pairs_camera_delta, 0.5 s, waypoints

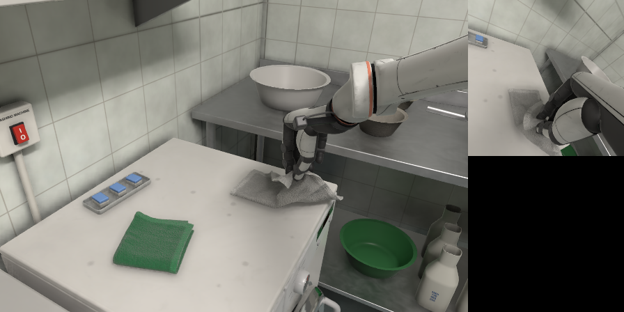R 139 32 818, -6 82 58, -34 -56 76, 0, tips 22 57 177, 30 77 179, 5 71 178, -18 70 172, -40 73 155. Camera 546, 2 -87 -49

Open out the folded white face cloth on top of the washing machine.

position x=-44 y=-134 z=+16 rotation rx=-7.0 ry=-30.5 rz=+3.7 thumb thumb_x=+4 thumb_y=+38 thumb_z=-17 index index_x=-2 index_y=-22 index_z=-9 middle middle_x=+2 middle_y=-11 middle_z=-6 ring ring_x=+0 ring_y=+0 ring_z=+0 little little_x=+0 little_y=+0 little_z=+0
